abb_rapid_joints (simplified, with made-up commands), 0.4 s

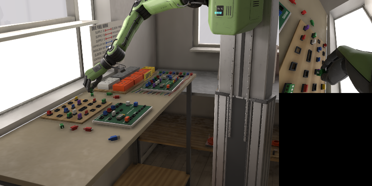R joints -43 78 97 -38 64, 345 -602 97, -6 -51 -86, 99 -15 3, 2, tips 14 38 124, 24 59 126, 6 50 123, -10 43 56. Torso joints 893. Base. Camera 1311 617 545, -70 -65 -30, -67 74 -4
MoveAbsJ [-43.5,78.1,96.8,-37.7,63.6], v10, fine, tool0;
g_MoveTo 2.1;
Set_thumb [14.3,37.6,123.9];
Set_index [23.9,59.5,126.0];
Set_middle [6.2,49.8,123.1];
Set_ring [-10.0,43.2,55.8];
Set_torso [893.2];
Set_base [0.0,0.0,0.0];

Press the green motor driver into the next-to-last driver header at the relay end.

MoveAbsJ [-49.8,87.5,90.9,-12.6,59.8], v300, fine, tool0;
g_MoveTo 0.0;
Set_thumb [17.3,52.6,118.9];
Set_index [21.9,47.5,122.0];
Set_middle [6.2,47.8,122.1];
Set_ring [-10.0,42.6,56.0];
